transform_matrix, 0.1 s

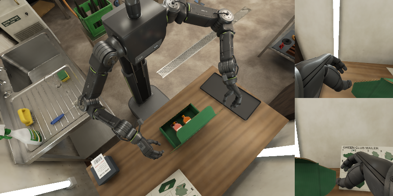R 530 -297 229, 49 56 -67, 87 -37 32, 27, tips 13 19 105, 18 59 105, 3 60 105, -11 60 102, -23 62 92. L 613 127 223, 22 -67 -71, -95 -31 0, 28, tips 12 -19 104, 18 -60 106, 3 -59 105, -11 -60 102, -23 -62 92. Base. Camera 584 -332 945, -38 21 -90, 65 75 -10
right matrix: 0.070 0.872 0.485 0.530 0.736 -0.374 0.565 -0.297 0.674 0.318 -0.667 0.229; gripper: 0.027; thumb: 0.013 0.019 0.105; index: 0.018 0.059 0.105; middle: 0.003 0.060 0.105; ring: -0.011 0.060 0.102; little: -0.023 0.062 0.092
left matrix: 0.219 -0.951 0.219 0.613 -0.676 -0.309 -0.669 0.127 0.704 -0.001 -0.711 0.223; gripper: 0.028; thumb: 0.012 -0.019 0.104; index: 0.018 -0.060 0.106; middle: 0.003 -0.059 0.105; ring: -0.011 -0.060 0.102; little: -0.023 -0.062 0.092
base: 0.000 0.000 0.000

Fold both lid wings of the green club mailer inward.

right matrix: 0.304 0.897 0.321 0.579 0.641 -0.442 0.628 -0.301 0.705 0.014 -0.709 0.223; gripper: 0.028; index: 0.018 0.060 0.106
left matrix: 0.218 -0.951 0.219 0.613 -0.675 -0.309 -0.670 0.127 0.705 -0.001 -0.710 0.223; thumb: 0.013 -0.020 0.104; index: 0.018 -0.060 0.105; middle: 0.003 -0.060 0.105; little: -0.023 -0.061 0.092
